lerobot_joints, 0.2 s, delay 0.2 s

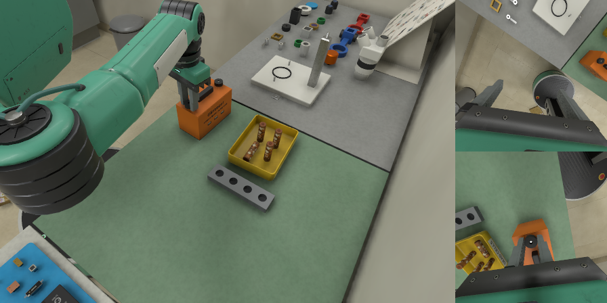R joints 94 17 -93 105 -86 87 -152, 499 18 110, -1 0 -100, -86 51 0, 24. L joints 120 70 -93 109 108 -110 42, 479 404 304, 0 0 -100, 0 -100 0, 110. Torso joints 530. Camera 686 -494 582, -10 62 -78, 98 19 3
{"right_j1.pos": 94.3, "right_j2.pos": 17.5, "right_j3.pos": -93.2, "right_j4.pos": 104.6, "right_j5.pos": -86.4, "right_j6.pos": 87.3, "right_j7.pos": -152.3, "right_grip.pos": 22, "left_j1.pos": 119.5, "left_j2.pos": 70.3, "left_j3.pos": -93.1, "left_j4.pos": 109.3, "left_j5.pos": 108.2, "left_j6.pos": -109.6, "left_j7.pos": 42.0, "left_grip.pos": 100, "t1.pos": 529.7}

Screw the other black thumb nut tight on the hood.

{"right_j1.pos": 94.6, "right_j2.pos": 17.5, "right_j3.pos": -94.1, "right_j4.pos": 104.7, "right_j5.pos": -86.2, "right_j6.pos": 86.3, "right_j7.pos": -121.3, "right_grip.pos": 20, "left_j1.pos": 119.2, "left_j2.pos": 70.5, "left_j3.pos": -93.3, "left_j4.pos": 109.7, "left_j5.pos": 108.0, "left_j6.pos": -109.2, "left_j7.pos": 42.0, "left_grip.pos": 100, "t1.pos": 533.8}
